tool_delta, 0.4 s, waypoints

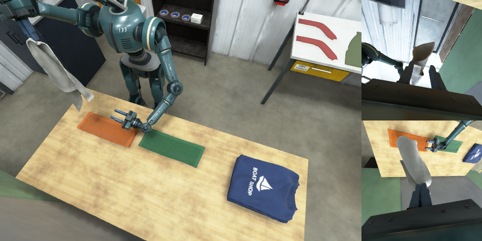R -591 453 616, 17 89 -43, 98 -16 6, 3. L -426 928 540, -91 -26 33, -34 0 -94, 39. Base. Camera 1936, -2 88 47, 100 3 0

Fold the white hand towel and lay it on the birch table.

R509520500498499498498 L509496521500495500500 B500500500
